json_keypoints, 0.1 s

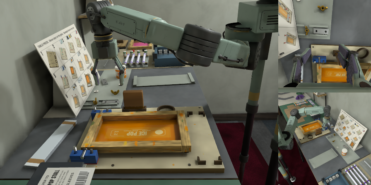R 721 75 128, -1 0 -100, -100 -4 1, 81. Base. Camera 529 888 454, 9 -90 -42, -100 -7 -7
{"arm": {"points": [722.2, 74.7, 248.5, 771.9, 77.3, 128.1, 670.6, 73.0, 128.8]}, "base": [0.0, 0.0, 0.000]}

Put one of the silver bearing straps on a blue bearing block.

{"arm": {"points": [729.8, 49.3, 214.5, 780.7, 49.4, 94.6, 679.2, 50.4, 94.4]}, "base": [0.0, 0.1, 0.000]}
